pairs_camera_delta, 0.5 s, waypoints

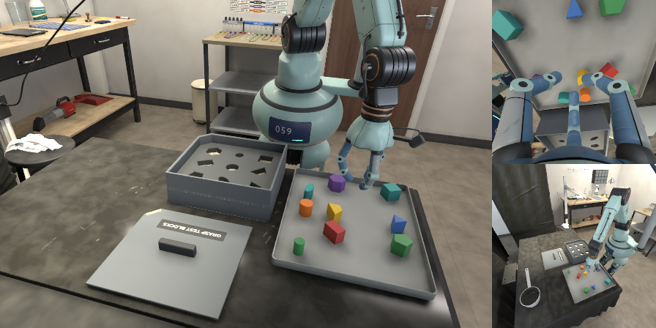R 259 32 747, -3 86 51, -82 27 -51, 33, tips 0 -30 147, 20 11 147, -19 11 147. Base. Camera 1280, 3 -86 -51

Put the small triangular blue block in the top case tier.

position x=+83 y=+68 z=-6 rotation rx=+0.0 ry=-4.8 rz=-3.4 grip=-26 thumb thumb_x=+0 thumb_y=+16 thumb_z=-4 index index_x=-14 index_y=-8 index_z=-6 middle middle_x=+13 middle_y=-8 middle_z=-7 | base forward=+0 left=+0 turn_left=+0.0
